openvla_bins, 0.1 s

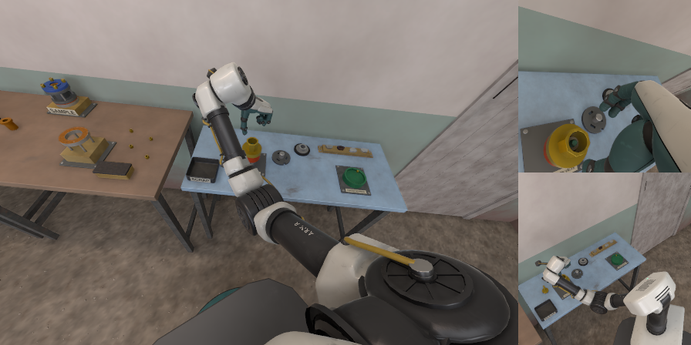R -18 -159 684, -7 60 79, 71 -52 46, 66, tips 15 6 124, 24 87 125, 6 87 125, -10 40 66, -21 39 59. Base. Head -30 45. Camera 655, 8 -60 -80

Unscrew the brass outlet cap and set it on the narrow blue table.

127 130 129 126 130 130 177 128 128 128 128 128 128 128 128 128 128 128 128 128 128 128 128 128 128 128 128
